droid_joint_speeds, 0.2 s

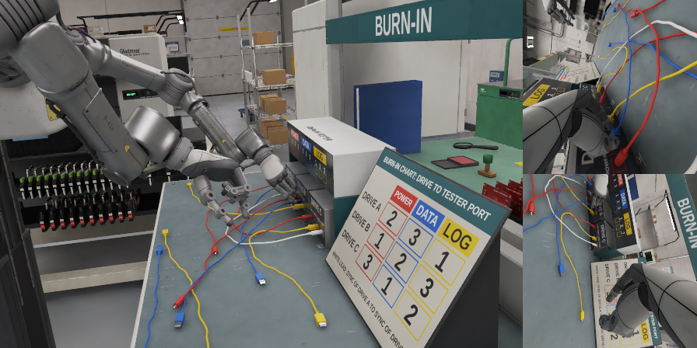R joints 72 86 -125 132 -17 -51 75, 511 -375 207, 35 -45 -82, 80 60 1, 15, tips 15 29 134, 17 72 136, 7 47 80, -11 43 71. L joints 57 41 -96 76 23 1 1, 721 108 52, 59 -6 -81, 4 100 -4, 5, tips 16 -37 134, 17 -67 136, 7 -49 67, -11 -47 60. Torso joints 907. Base. Camera 458 -1195 523, 12 95 -28, 99 -15 -7

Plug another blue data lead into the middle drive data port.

[0.00, 0.00, 0.00, 0.00, 0.00, 0.00, 0.00, 0.86, 0.000, 0.000, 0.000, 0.000, 0.000, 0.000, 0.000, 0.000, 0.000, 0.000, 0.000, 0.000, -0.03, 0.28, 0.14, 0.58, -0.15, -0.32, 0.07, 0.96, -0.001, 0.005, 0.001, 0.000, -0.005, -0.003, 0.000, 0.000, 0.000, 0.000, 0.000, 0.000, 0.000, 0.000, 0.000, 0.00]
